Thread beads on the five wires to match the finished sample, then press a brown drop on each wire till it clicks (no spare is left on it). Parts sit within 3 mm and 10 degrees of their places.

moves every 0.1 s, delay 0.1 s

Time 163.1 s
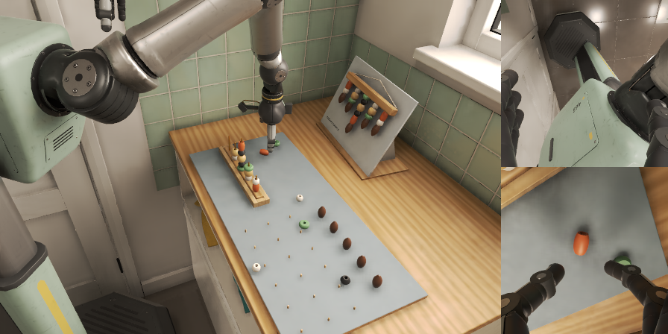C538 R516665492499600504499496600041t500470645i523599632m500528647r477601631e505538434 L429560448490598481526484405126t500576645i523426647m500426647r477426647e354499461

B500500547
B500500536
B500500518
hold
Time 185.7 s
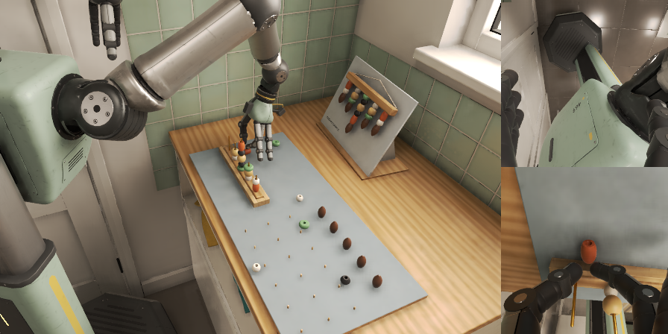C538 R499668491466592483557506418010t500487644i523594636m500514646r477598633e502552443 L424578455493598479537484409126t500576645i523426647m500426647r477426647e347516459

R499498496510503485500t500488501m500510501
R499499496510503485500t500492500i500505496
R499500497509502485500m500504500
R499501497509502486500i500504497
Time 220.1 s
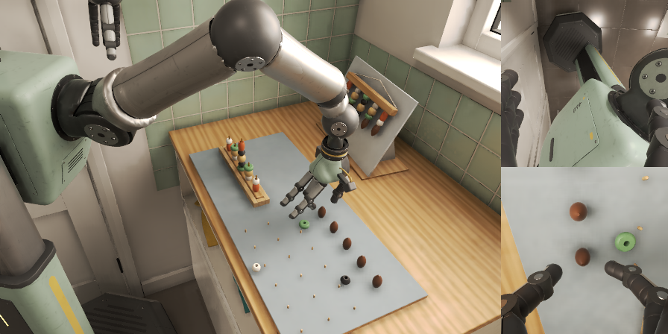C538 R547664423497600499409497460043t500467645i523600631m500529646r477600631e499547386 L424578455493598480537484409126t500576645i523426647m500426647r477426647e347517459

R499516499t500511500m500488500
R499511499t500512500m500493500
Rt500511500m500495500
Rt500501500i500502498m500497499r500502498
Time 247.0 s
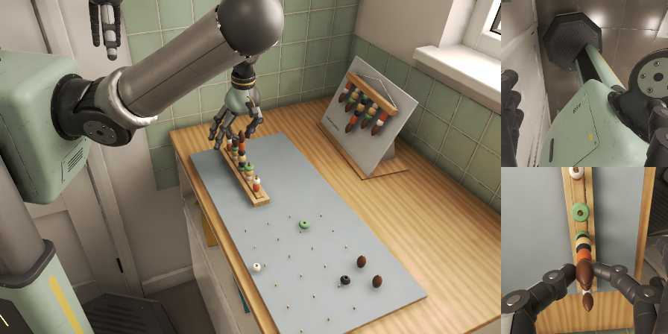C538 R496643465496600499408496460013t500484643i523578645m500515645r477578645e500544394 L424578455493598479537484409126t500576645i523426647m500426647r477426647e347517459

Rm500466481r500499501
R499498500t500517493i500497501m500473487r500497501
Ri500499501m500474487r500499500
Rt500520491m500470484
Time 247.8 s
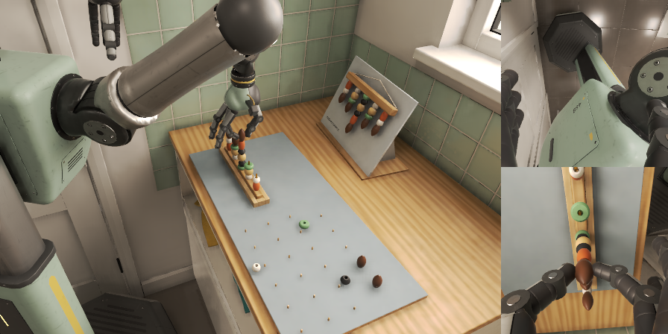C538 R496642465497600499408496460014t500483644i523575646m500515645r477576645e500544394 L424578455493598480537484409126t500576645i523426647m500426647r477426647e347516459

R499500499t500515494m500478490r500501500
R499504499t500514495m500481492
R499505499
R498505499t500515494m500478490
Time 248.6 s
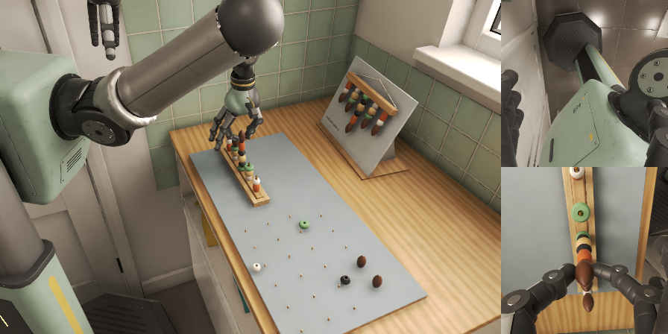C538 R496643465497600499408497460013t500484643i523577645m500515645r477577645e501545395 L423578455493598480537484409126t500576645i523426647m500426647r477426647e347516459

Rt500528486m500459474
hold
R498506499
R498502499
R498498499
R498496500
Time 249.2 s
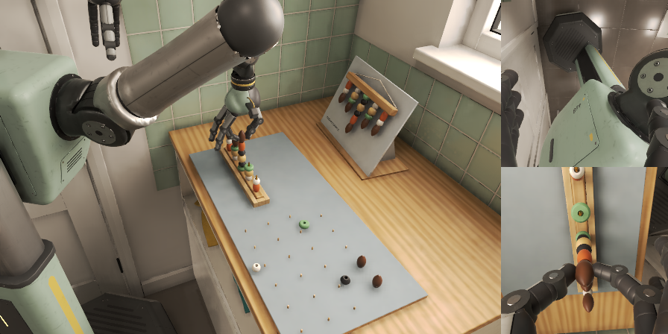C538 R496643465497600499408497460013t500484643i523577645m500514645r477577645e501545395 L424578455493598480537484409126t500576645i523426647m500426647r477426647e347517459

R498494500
Rt500525487m500463477
Rt500520490i500499501m500469483r500498501
Rt500514494i500497502m500477490r500496501
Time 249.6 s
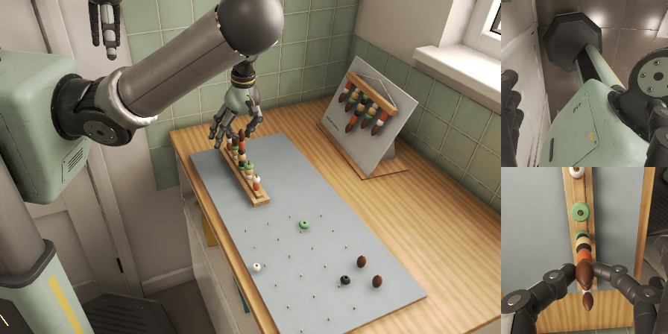C538 R496642465497600499408496460013t500484644i523577645m500515645r477577645e500544394 L423578455493598480537484409126t500576645i523426647m500426647r477426647e347516459

Rt500512495i500498501m500480492r500498501
Rt500509496i500499500m500485494
Rt500503499i500501499m500494498r500502500
R499499499t500501500i500502499m500499500
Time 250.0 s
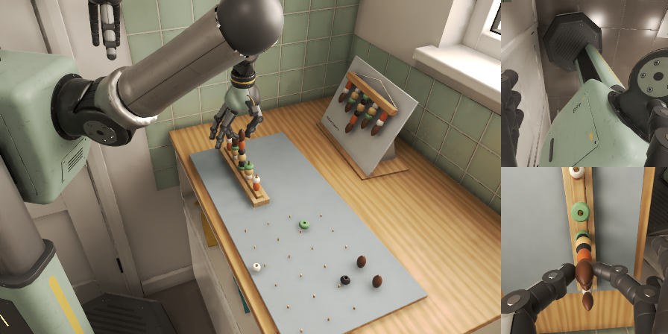C538 R496642465497600499408496460014t500483644i523575646m500515646r477575646e500544394 L424578455493598480537484409126t500576645i523426647m500426647r477426647e347516459

R499500499t500500499m500500499
Rt500500499m500500499
R498500499t500500499m500500499
R498500499t500498500m500502500
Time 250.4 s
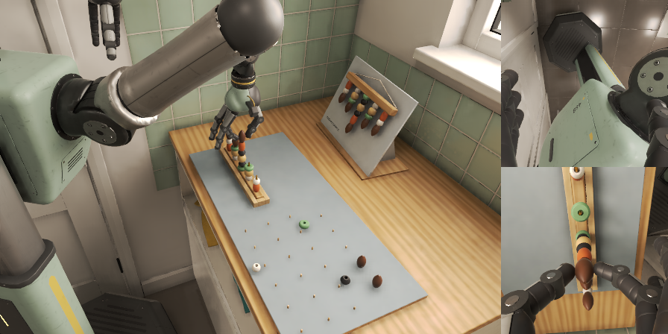C538 R496642465497600499408496460018t500481644i523577646m500517646r477577646e500544394 L424578455493598480537484409126t500576645i523426647m500426647r477426647e347516459

R499499499t500493500i500509496m500507500r500509495
R500498498t500487501i500517491m500512501r500513493
R505500491t500489501i500519489r500514492
R513503483i500513491r500513491
R522506472i500509493r500512491
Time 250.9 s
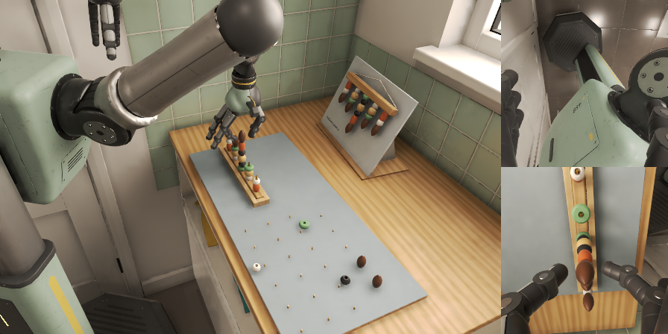C538 R497642463497600499408497460037t500472645i523591638m500527646r477588640e500544393 L423578455493598479537484409126t500576645i523426647m500426647r477426647e347516459

R529508464i500507494r500511492e488499473
R533510459m500501500
R534510458r500504497
R534510459
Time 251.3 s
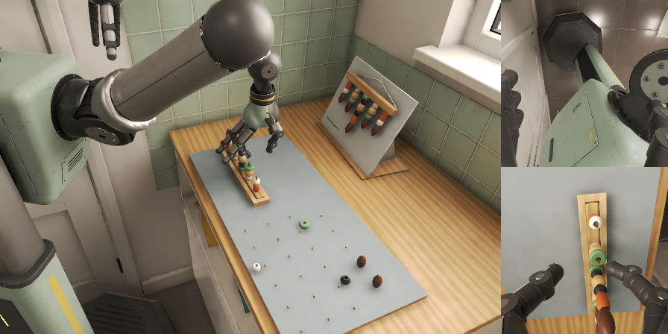C538 R509646449496600499409496460043t500469645i523601631m500529646r477601630e495545382 L424578455493598480537484409126t500576645i523426647m500426647r477426647e347517459

R535510459i500501499
R534510459
R534510458
R534510458
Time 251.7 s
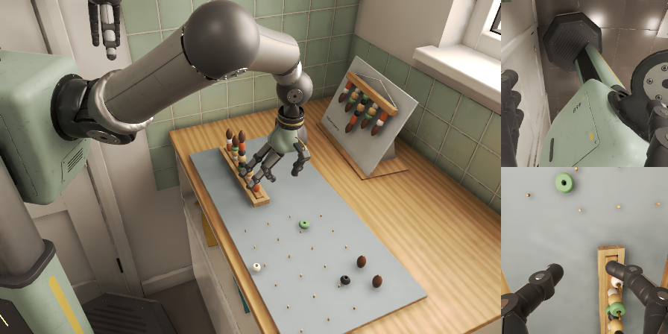C538 R523651434496600499409496460043t500469645i523602629m500530646r477603629e490545374 L424578455493598479537484409126t500576645i523426647m500426647r477426647e347517459

R534510458
R534510459
R534510460
R535510458
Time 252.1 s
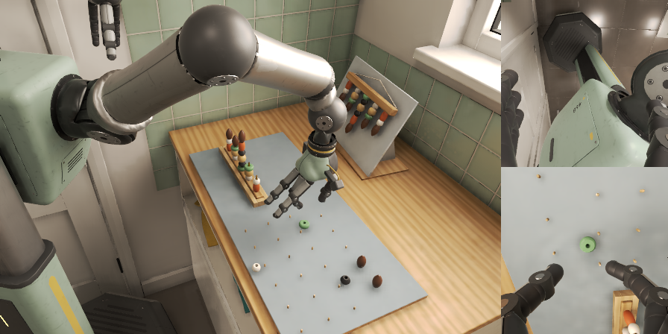C538 R540656413496600499409496460043t500469645i523603629m500530646r477603629e490546372 L424578455493598480537484409126t500576645i523426647m500426647r477426647e347517459

R534510459
R534510459
R532509461
R526507469
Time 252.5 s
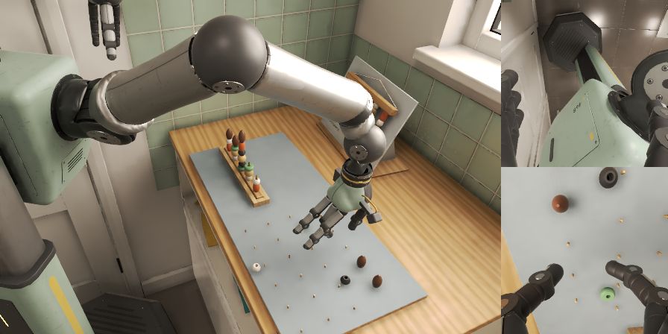C538 R553661398496600499409496460043t500469645i523603629m500530646r477603629e494549373 L424578455493598480537484409126t500576645i523426647m500426647r477426647e347517459

R518505477
R508502488
R501499496
hold
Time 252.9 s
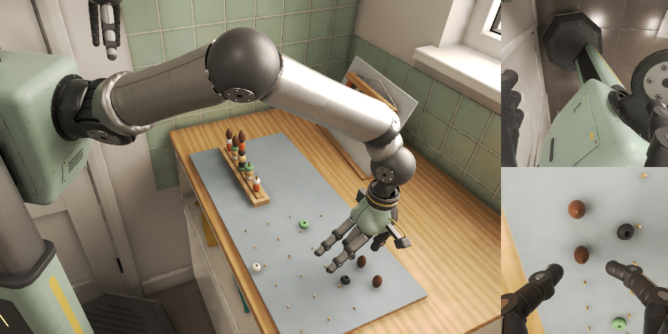C538 R564664385496600499409496460043t500469645i523603629m500530646r477603629e498553375 L424578455493598480537484409126t500576645i523426647m500426647r477426647e346517459

hold
R500509500t500502500m500499500
R501519500t500505500m500495500
R500520500t500508500m500492500
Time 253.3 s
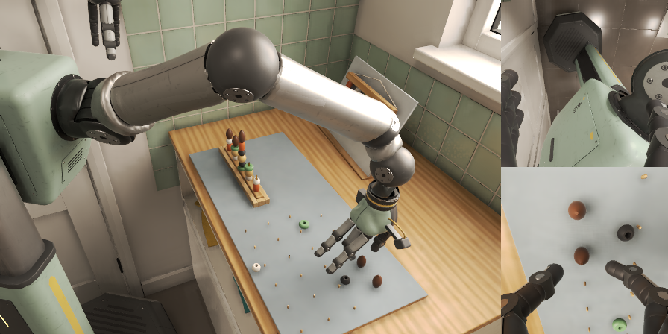C538 R564664385497600499409497460043t500469645i523603629m500530646r477603629e498554375 L423578455493598480537484409126t500576645i523426647m500426647r477426647e347517459

R500514499500500500500t500511500m500489500
R499506500t500512500m500488500
R498501499t500501500m500498500
Rt500505499i500498502m500493498r500499501
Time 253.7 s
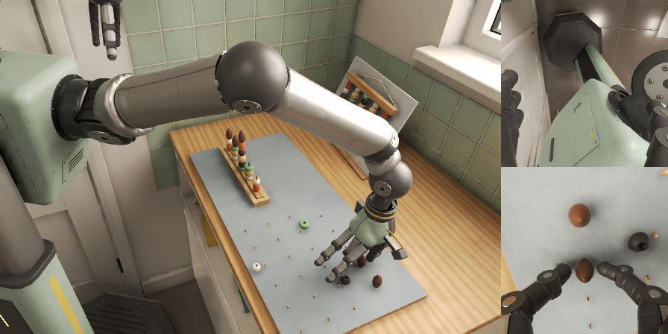C538 R564672385497600499409497459023t500479645i523603629m500519647r477603629e500558375 L424578455493598480537484409126t500576645i523426647m500426647r477426647e346517459

Rt500502500i500501500m500498500r500500499
Rt500505500m500496500
R499498500t500501500i500499500m500498500r500500499
R499496500t500504498i500498502m500493497r500500499
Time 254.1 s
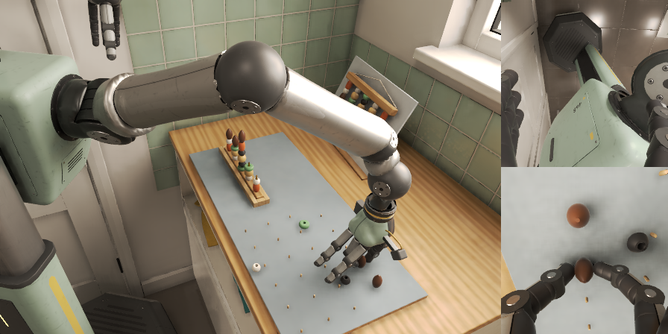C538 R564672385497600499409497460018t500481645i523603629m500517647r477600631e500558375 L424578455493598480537484409126t500576645i523426647m500426647r477426647e347517459

R499492499t500507497i500495504m500488495r500498502
R499487499i500494505m500488495r500496503
R498483500t500508497i500493506m500488495r500495504
R498479500i500494505m500488496r500495504
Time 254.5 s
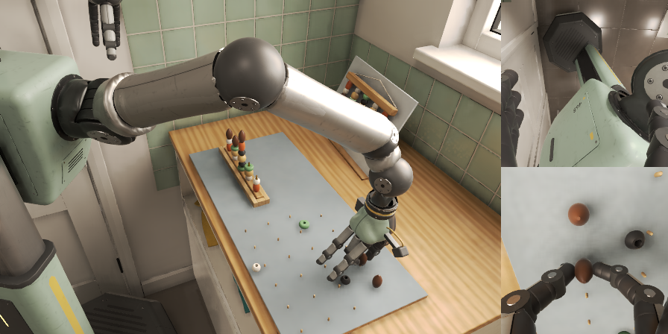C538 R564669385497600499409497460016t500482644i523597634m500515646r477596635e499556375 L424578455493598480537484409126t500576645i523426647m500426647r477426647e346517459

R497478501i500495504r500494504
R487482512r500496502
R475489524
R468491532i500498501r500496502
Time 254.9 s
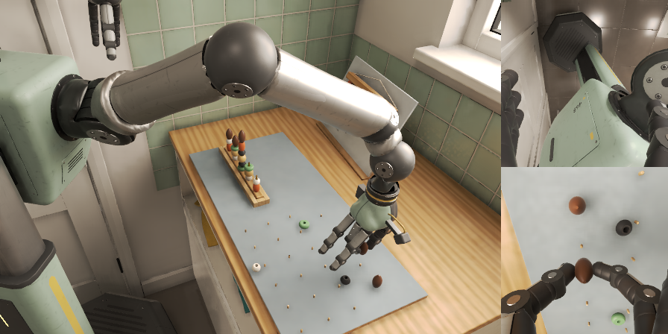C538 R562661387497600499409497460015t500482644i523591639m500515646r477589640e496551375 L424578455493598480537484409126t500576645i523426647m500426647r477426647e346517459

R464490535r500493504e489492493
R463490537
R464490537i500497502r500494503
R464490537i500496502
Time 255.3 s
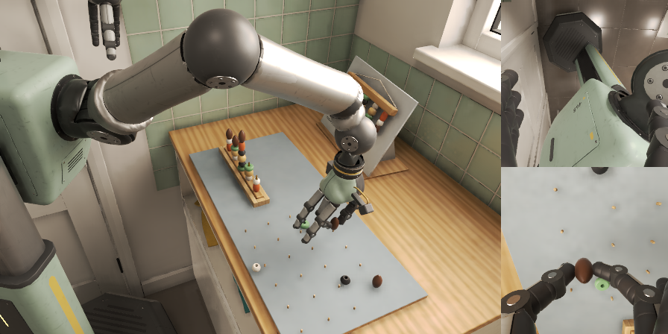C538 R548657403497600499409497460015t500482644i523588640m500515646r477583643e490546372 L423578455493598480537484409126t500576645i523426647m500426647r477426647e347517459

R463490537
R463490536r500497501
R463490536i500497502
R463491537i500496502
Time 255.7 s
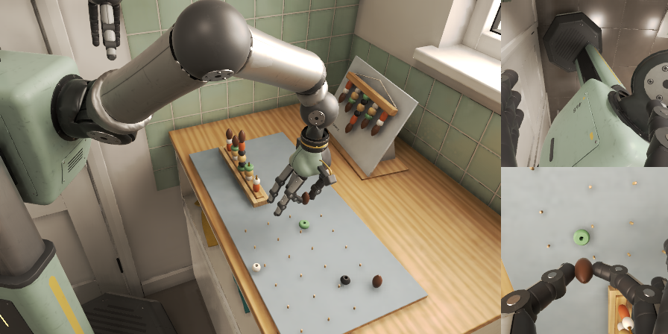C538 R532653419497600499409497460015t500482644i523584642m500515646r477579645e488543372 L424578455493598480537484409126t500576645i523426647m500426647r477426647e347517459

R463491537
R463490538i500499500
R463490537i500499500
R464491536i500498501
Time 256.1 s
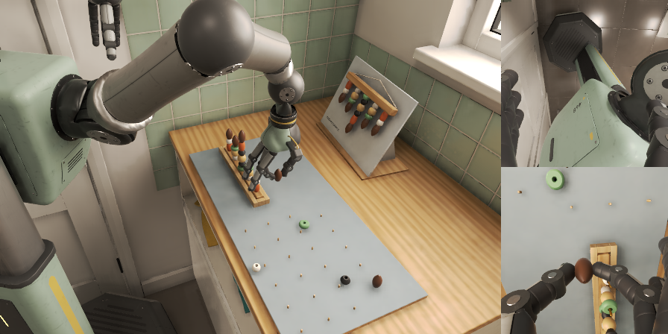C538 R517649436497600499409497460015t500482644i523580644m500515646r477577645e490543375 L424578455493598480537484409126t500576645i523426647m500426647r477426647e347517459

R466491533
R472493527
R479495519
R489496510
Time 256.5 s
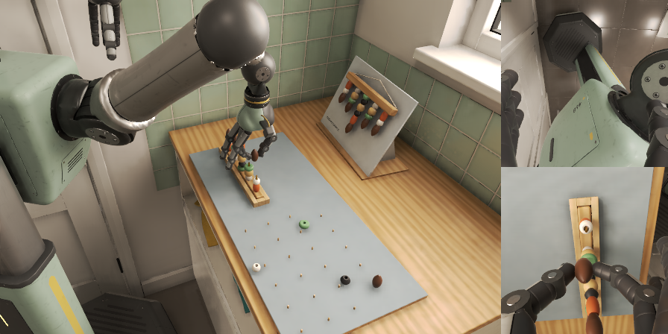C538 R503646450497600499409497460015t500482644i523579645m500515646r477577645e495544382 L424578455493598480537484409126t500576645i523426647m500426647r477426647e347517459

hold
R499499499
hold
R499500499
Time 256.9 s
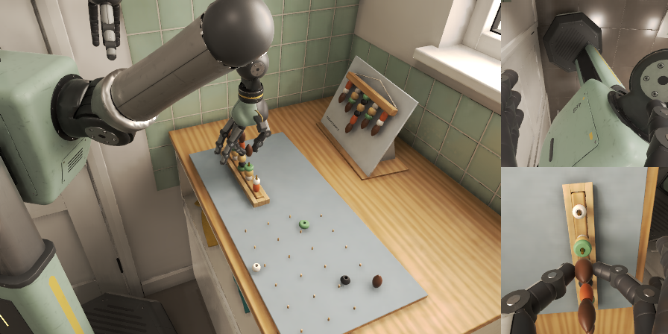C538 R500645453497600499409496460015t500482644i523579645m500515646r477577645e496544384 L424578455493598480537484409126t500576645i523426647m500426647r477426647e347517459

R499505500
R499510500
R499511499
R499510499
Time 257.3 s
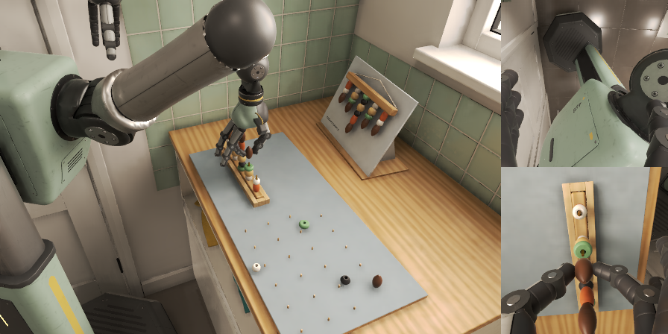C538 R500648453497600499409496460015t500482644i523579645m500515646r477577645e497545385 L423578455493598480537484409126t500576645i523426647m500426647r477426647e347517459

R498508499
R498506499
R499504499
R499503500
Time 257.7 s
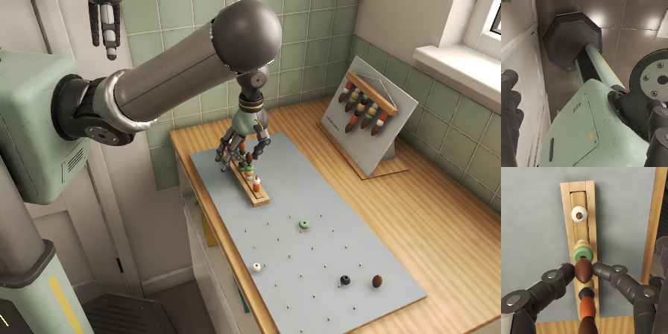C538 R500652453496600499409496460015t500482644i523578645m500515646r477577645e499547386 L424578455493598480537484409126t500576645i523426647m500426647r477426647e347517459

R499502500
hold
hold
hold
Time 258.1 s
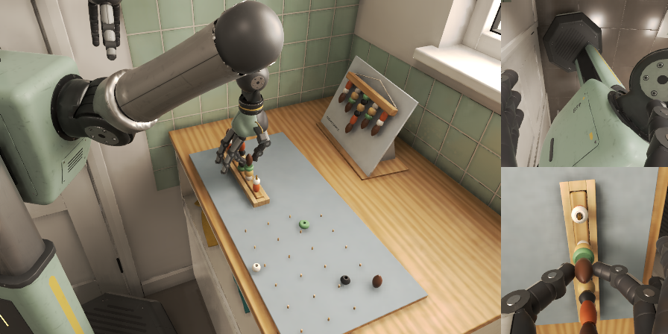C538 R500653453497600499409496460015t500482644i523578645m500515646r477577645e500548386 L424578455493598480537484409126t500576645i523426647m500426647r477426647e347517459

hold
R499500499t500510496i500501499m500484493r500502499
R499502499t500519492i500503498m500471485r500504498
R499504499t500527486m500460474
R499505499t500528486i500501500m500460474r500501500
R499506499i500498501r500499501
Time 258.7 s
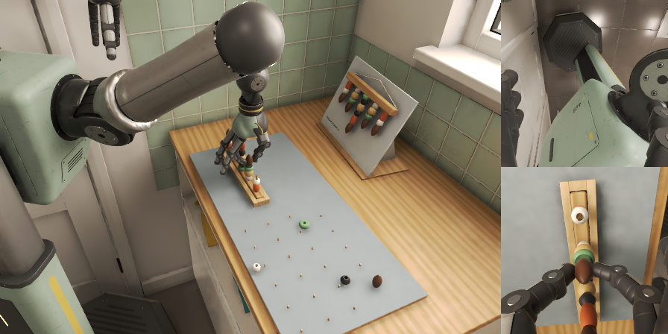C538 R501654453497600499409497460013t500483644i523580644m500514645r477580644e500548387 L423578455493598480537484409126t500576645i523426647m500426647r477426647e347517459

R499507499t500527486m500460474r500498501
Rr500498501
Rt500528486m500459473r500498501
hold
hold
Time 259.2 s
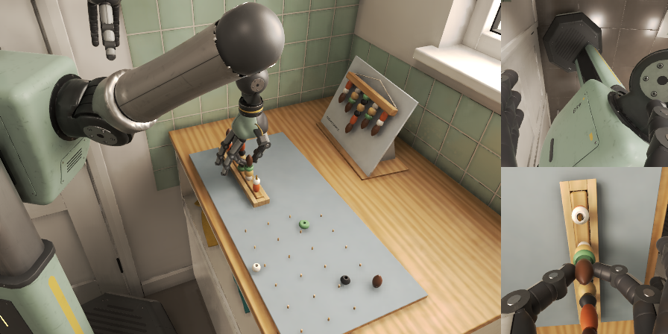C538 R501655453497600499409497460013t500484643i523579645m500514645r477578645e501549387 L423578455493598480537484409126t500576645i523426647m500426647r477426647e347517459

R498501499t500528485i500499500
R498498499
R498496499
R498494499
Rt500524488i500499501m500465479r500498500
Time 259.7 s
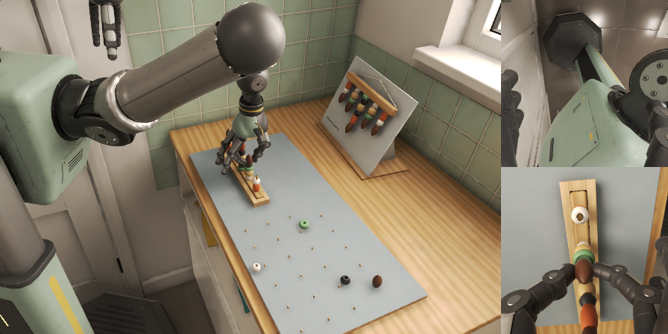C538 R501654453496600499409496460013t500483643i523577645m500514645r477578645e500548387 L424578455493598479537484409126t500576645i523426647m500426647r477426647e347517459

Rt500518492i500496502m500472486r500496501
R499498499t500514495m500478490
Rt500517493i500499500m500473487r500500501
Rt500521490i500501499m500469483r500502500
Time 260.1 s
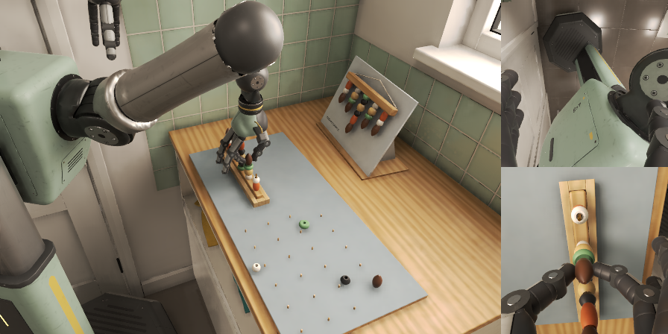C538 R500653453497600499409496460014t500483644i523575646m500515646r477575646e500548386 L423578455493598480537484409126t500576645i523426647m500426647r477426647e347517459

Rt500524488i500503499m500466480r500502499
Rt500519491i500502500m500472485
Rt500506498i500499500m500490497r500499500
R499500499t500499500m500500501
Rt500499500m500501500
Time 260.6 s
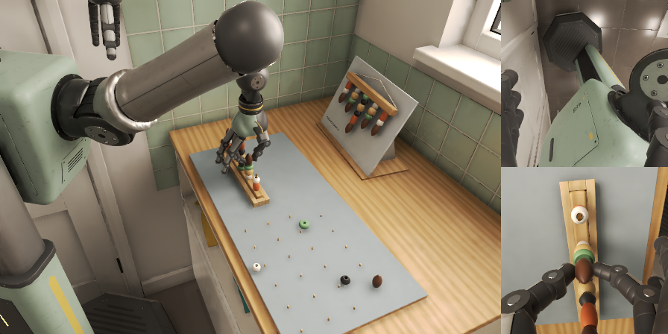C538 R500653454497600499409496460015t500482644i523576646m500515646r477576646e500548386 L424578455493598480537484409126t500576645i523426647m500426647r477426647e347517459

R499500499t500499500
R499500499t500499500m500500499
Rt500497500i500502500m500503499r500502500
Rt500492500i500511496m500508500r500510496
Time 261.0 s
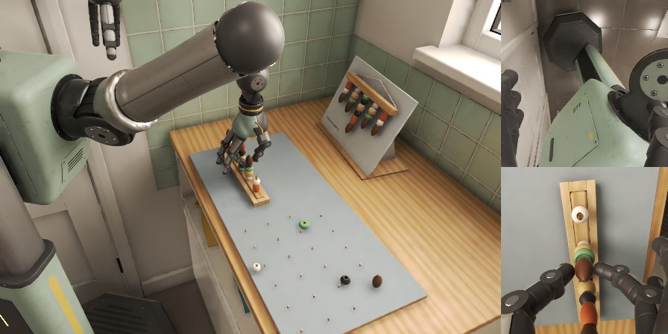C538 R501654453497600499409496460019t500480644i523575646m500517646r477576646e500548386 L424578455493598480537484409126t500576645i523426647m500426647r477426647e347517459

R500498498t500489500i500515493m500512500r500514493
R505499491t500490500i500519489r500514492
R513500483i500516489r500512492
R522502472r500511492
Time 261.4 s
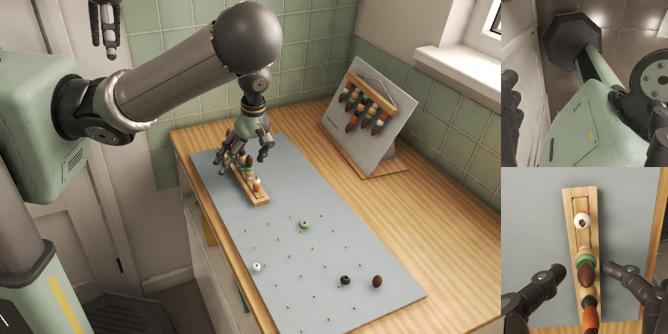C538 R502654451497600499409496460039t500471645i523593637m500528646r477590639e499548385 L424578455493598479537484409126t500576645i523426647m500426647r477426647e347517459

R530503463i500505496r500509493
R534504459i500504496r500507494
R535504458r500505496
R535504458i500504496
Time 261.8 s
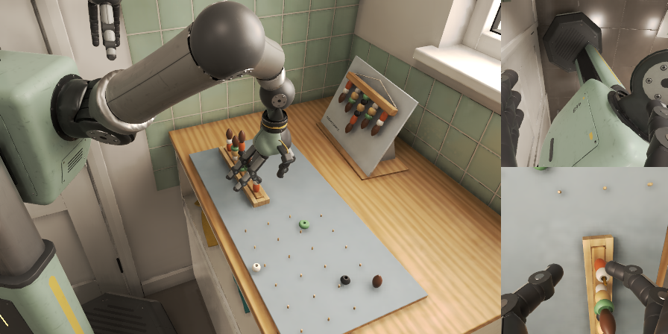C538 R516656435496600499409496460043t500468645i523599633m500529646r477600631e493545377 L424578455493598480537484409126t500576645i523426647m500426647r477426647e347517459

R534504458i500502498
R534504458i500505496
R535504457
R535504458
